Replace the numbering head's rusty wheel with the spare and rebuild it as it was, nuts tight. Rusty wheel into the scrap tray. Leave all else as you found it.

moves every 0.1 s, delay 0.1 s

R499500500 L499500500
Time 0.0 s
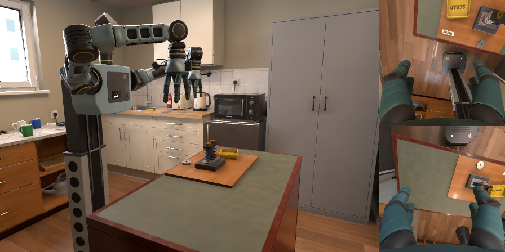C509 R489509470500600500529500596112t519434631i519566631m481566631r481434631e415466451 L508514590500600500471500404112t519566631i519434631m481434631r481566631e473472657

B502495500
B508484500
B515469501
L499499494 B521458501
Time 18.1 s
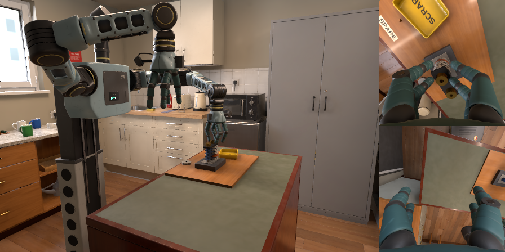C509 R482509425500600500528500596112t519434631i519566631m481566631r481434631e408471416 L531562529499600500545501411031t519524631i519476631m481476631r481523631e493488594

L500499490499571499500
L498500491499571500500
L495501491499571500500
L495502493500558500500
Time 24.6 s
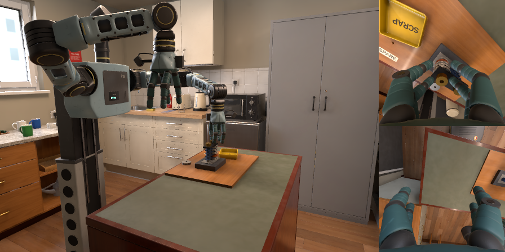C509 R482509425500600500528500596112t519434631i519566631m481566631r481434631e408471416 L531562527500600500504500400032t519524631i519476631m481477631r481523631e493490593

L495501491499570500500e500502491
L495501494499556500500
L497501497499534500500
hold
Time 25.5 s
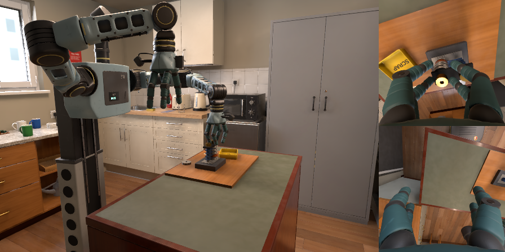C509 R482509425500600500528500596112t519434631i519566631m481566631r481434631e408471416 L530562524499600500430499429030t519523631i519477631m481477631r481522631e493491590

L499499502500498500500t500492500i500512500m500508500r500494500
L499499502500496500500t500496500i500505500m500500499r500500499
L500500503500488500500t500497499i500503499m500508497r500491497
L501500504500478500500t500490496i500512494m500519492r500479492
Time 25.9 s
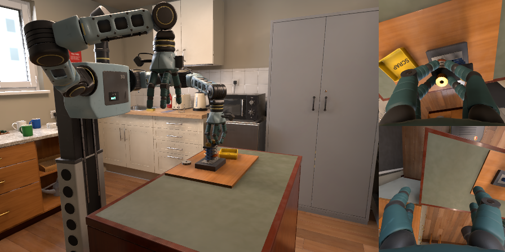C509 R482509425500600500528500596112t519434631i519566631m481566631r481434631e408471416 L530562524500600500432500426008t519512631i519488631m481482632r481518632e493490590

L502499507500460500500t500483491i500524486m500531485r500468484
L503499510500444500500t500480487i500529480m500539477r500461476
L502499512500434500500t500486491i500521486m500535480r500465480
L500499513500430500500t500493496i500512493m500526488r500473487
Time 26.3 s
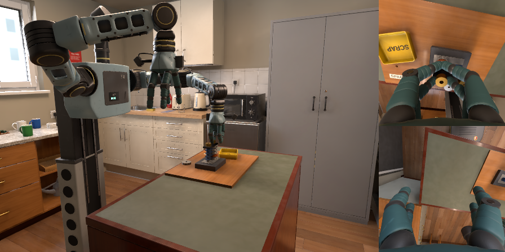C509 R482509425500600500528500596112t519434631i519566631m481566631r481434631e408471416 L531562526500600500484500401000t519505628i519495627m481483632r481516632e493490591

L497499513500429500500t500500499i500502499m500517494r500483493
L495499512500428500500t500506502i500493502m500508497r500492497
L492499511500428500500e499492509
L491499509501429500500m500508497r500491497
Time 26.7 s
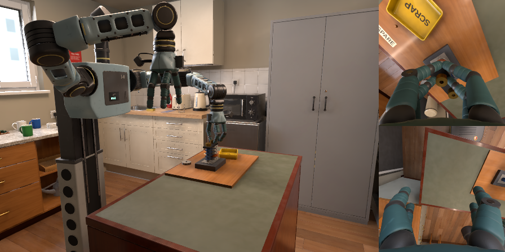C509 R482509425500600500528500596112t519434631i519566631m481566631r481434631e408471416 L530562530500600500562500422003t519510629i519491629m481482632r481517632e493488595

L489499507501429500500t500493497i500510495m500522491r500478491
L488499505500429500500t500483491i500524486m500534482r500465481
L488499503500428500500t500479488i500529481m500539476r500460475
L488499501500428500500t500486492i500520487m500536479r500463478
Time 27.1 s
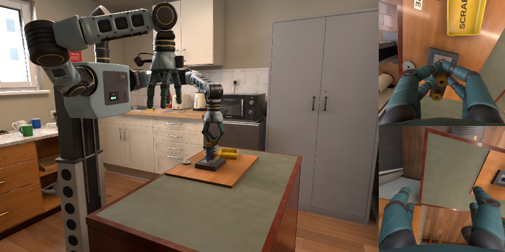C509 R482509425500600500528500596112t519434631i519566631m481566631r481434631e408471416 L527562532501600500599499483000t519506627i519495627m481483632r481516632e493486597

L488499498500428501500t500493496i500511493m500528486r500471485
L489499496500429501500t500499500i500502499m500519493r500481492e500494494
L490499494499429500500t500506503i500493503m500509498r500491497e500492492
L492499492500429500500t500506502i500492503m500508497r500491497
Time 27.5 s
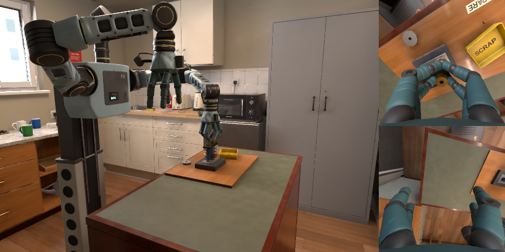C509 R482509425500600500528500596112t519434631i519566631m481566631r481434631e408471416 L524562531500600500579500562000t519506628i519494627m481483632r481516632e492484598

L494499491500428500500
L496499490500432500500t500494497i500509496m500522491r500478491
L498499493500451500500t500483491i500524486m500534481r500465481
Lt500479489i500530481m500540476r500460475
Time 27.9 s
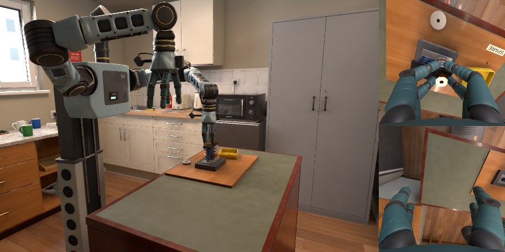C509 R482509425500600500528500596112t519434631i519566631m481566631r481434631e408471416 L522562528500600501509499600000t519508628i519492628m481483632r481517632e492482594

L499499500t500487493i500520487m500536479r500463478
Lt500493497i500511494m500527487r500471486
Lt499500500i500502499m500518493r500480492
Lt500506503i500492503m500508497r500490497
Lt500507503i500491503m500508498r500491497
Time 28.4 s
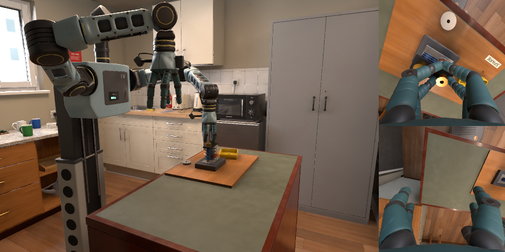C509 R482509425500600500528500596112t519434631i519566631m481566631r481434631e408471416 L522562527500600501495499600000t519507628i519494627m481483632r481517632e492481593

Lm500508497
Lt500493496i500510495m500523490r500476489
Lt500492496i500511495m500521491r500479490
Lt500501499i500501499m500510495r500490495
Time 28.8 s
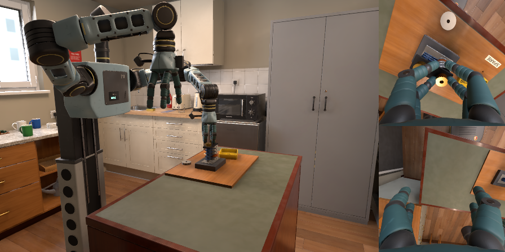C509 R482509425500600500528500596112t519434631i519566631m481566631r481434631e408471416 L522562527500600500496500600007t519511630i519488629m481483632r481517632e492481593

Lt500515503i500485504m500498498r500502498
L499499501499502500500t500518503i500481504m500494499r500506499
L499498503499509500500t500513503i500484504m500494500r500507500
L499499505500521500500i500491502m500495500r500506500
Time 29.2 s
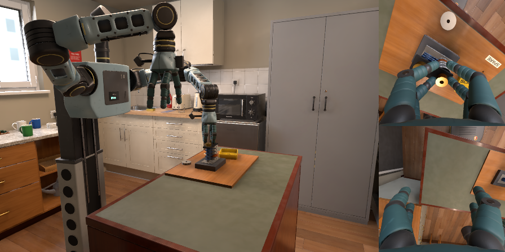C509 R482509425500600500528500596112t519434631i519566631m481566631r481434631e408471416 L522562527500600500496500600019t519518630i519484629m481481631r481519631e492482593

L500499507500536500500i500497501r500503500
L502500509500552500500m500499500
L503500510500563500500r500499500
L505500511500568500500t500499500
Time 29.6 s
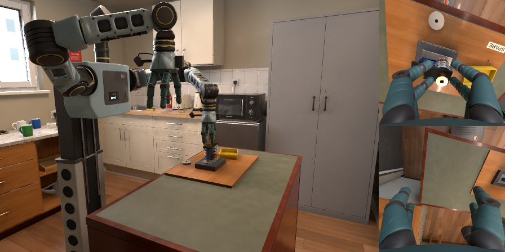C509 R482509425500600500528500596112t519434631i519566631m481566631r481434631e408471416 L522562529500600500531500595033t519525631i519476631m481476631r481524631e492482595

L507499509500570499500i500501500
L508499507500570500500e500504502
L510499505500570500500
L510500503500570500500
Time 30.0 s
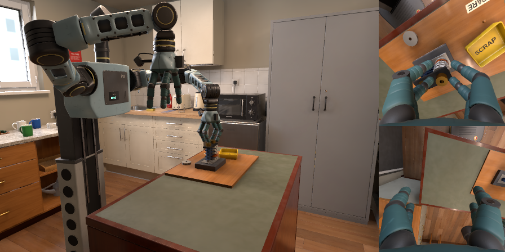C509 R482509425500600500528500596112t519434631i519566631m481566631r481434631e408471416 L524562531500600500590500543032t519524631i519476631m481476631r481523631e492485598

L510500500500571500500
L510500498500571499500
L509499496499571499500
L508499494499570500500
